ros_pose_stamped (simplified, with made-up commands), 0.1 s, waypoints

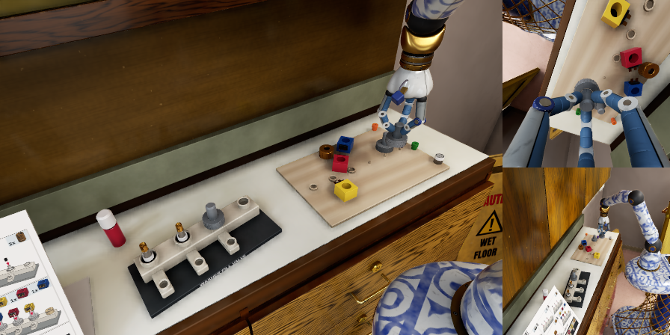R 341 -344 148, 1 -1 -100, 88 -48 1, 16, tips 0 -15 146, 14 9 146, -14 8 146. Base. Camera 198 358 562, 53 -58 -62, -78 -61 -9
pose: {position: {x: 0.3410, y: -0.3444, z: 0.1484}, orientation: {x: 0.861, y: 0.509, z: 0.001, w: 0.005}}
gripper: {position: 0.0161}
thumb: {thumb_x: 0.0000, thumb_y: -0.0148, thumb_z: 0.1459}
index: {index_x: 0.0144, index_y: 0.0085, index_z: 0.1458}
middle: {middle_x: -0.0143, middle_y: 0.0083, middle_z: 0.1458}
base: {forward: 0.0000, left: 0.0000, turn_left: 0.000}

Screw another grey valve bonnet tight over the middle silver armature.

pose: {position: {x: 0.3664, y: -0.3001, z: 0.1547}, orientation: {x: 0.776, y: 0.631, z: 0.001, w: 0.002}}
gripper: {position: 0.0015}
thumb: {thumb_x: 0.0000, thumb_y: -0.0050, thumb_z: 0.1408}
index: {index_x: 0.0014, index_y: 0.0010, index_z: 0.1387}
middle: {middle_x: -0.0014, middle_y: 0.0008, middle_z: 0.1389}
base: {forward: 0.0002, left: -0.0003, turn_left: 0.000}
